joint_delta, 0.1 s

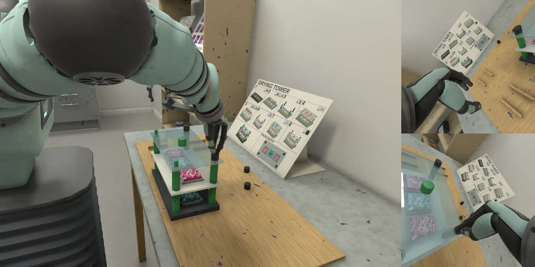R joints 106 84 -102 124 88 -45 50, 478 -204 185, 0 -1 -100, 84 54 -1, 0, tips 11 33 103, 19 38 104, 5 42 104. L joints 88 92 -75 137 86 -71 84, 438 234 211, 1 0 -100, -98 19 -1, 37, tips 12 -14 104, 20 -64 105, 5 -64 105. Torso joints 229. Base. Camera 228 -714 450, 35 86 -37, 93 -37 3

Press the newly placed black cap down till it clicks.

R497499499499496503501500t502505499i500502500m500500500 L500499500499500500499501t500500500i500500500m500500500 B500500500
